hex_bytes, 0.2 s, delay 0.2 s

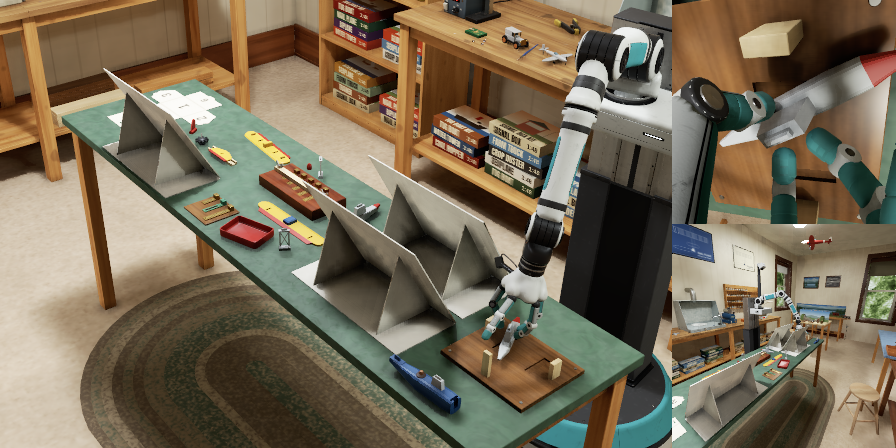R 409 1331 1682, -21 97 -12, 90 14 -42, 32, tips 0 -23 146, 111 -36 131, 14 20 147, -14 20 147, -112 -37 130. Base. Camera 1395, 0 53 85, 100 0 0

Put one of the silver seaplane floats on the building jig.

8057FF8037EF811800E598007B683E81B7F97E582783A8377D983A8377F68007FA800800800
